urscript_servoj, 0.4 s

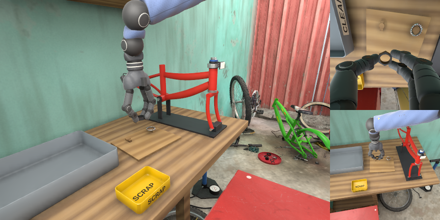R joints 100 1 -124 62 -64 25 -94, 931 63 920, -2 -1 -100, -37 -93 1, 23, tips 0 -24 176, 15 22 177, -15 20 177. Torso joints 745. Base. Camera 586 673 1169, 35 -88 -32, -93 -35 -4
servoj([1.7515, 0.0111, -2.1666, 1.0852, -1.1250, 0.4340, -1.6480])
rq_move(216)
set_thumb([0.000, -0.024, 0.176])
set_index([0.015, 0.022, 0.177])
set_middle([-0.015, 0.020, 0.177])
set_torso([0.745])
set_base([0.000, 0.000, 0.0000])

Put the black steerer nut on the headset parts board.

servoj([1.6365, -0.0703, -2.2257, 0.8146, -1.1035, 0.4749, -1.7504])
rq_move(241)
set_thumb([0.000, -0.005, 0.168])
set_index([0.015, 0.007, 0.172])
set_middle([-0.015, 0.008, 0.172])
set_base([0.000, 0.000, 0.0003])
